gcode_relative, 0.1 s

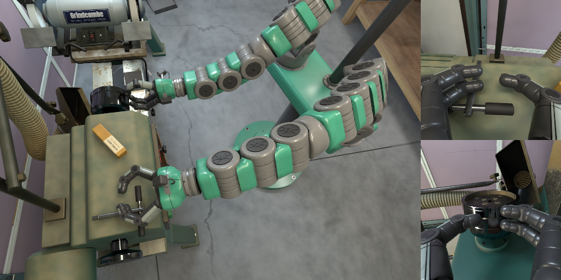R 849 -116 197, 95 -26 -14, -14 3 -99, 25, tips 0 -21 129, 12 21 131, -12 21 131. L 961 203 306, 93 -26 -26, -27 -96 -1, 21, tips 0 20 129, 12 -19 131, -12 -17 130. Camera 897 375 897, -28 -33 -90, -88 46 10

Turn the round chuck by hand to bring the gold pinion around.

T1 G91 G1 X-0.8 Y-0.2 Z-3.0 A-1.1 B-3.6 C0.0 S29.0
T2 G91 G1 X1.8 Y3.6 Z0.9 A0.0 B0.0 C0.0 S23.3
T2 M100 (middle) 0.0 -1.1 0.9
